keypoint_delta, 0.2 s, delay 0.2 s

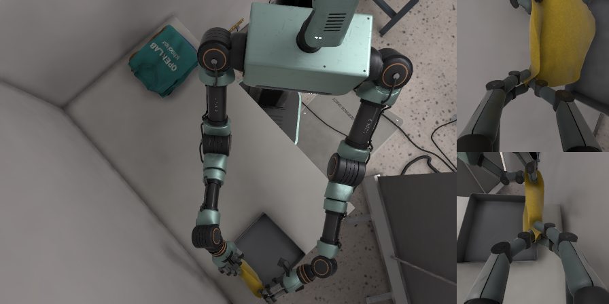R 36 1164 -281, 42 72 -55, -69 -13 -71, 0, tips 0 -1 145, 12 9 150, -12 14 143. L 131 1165 -365, -77 44 -47, 32 89 31, 0, tips 0 0 145, 12 -11 149, -12 -14 142. Base. Camera 1322, 0 99 10, 100 0 0

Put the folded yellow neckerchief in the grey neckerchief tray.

R498515499501499501501499501t500527481i500467482m500493497 L499518503501496493502496493t500473481i500531483m500505498 B500500500
